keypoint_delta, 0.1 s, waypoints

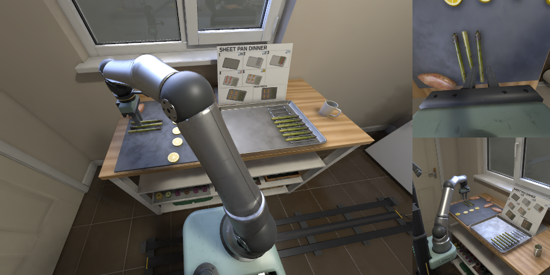R -305 437 455, 0 100 0, 15 0 -99, 23. Base. Head -8 51. Camera 518, 0 77 63, 100 0 0

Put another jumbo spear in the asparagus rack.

R500508502500500500500500500 B500501500 E504500
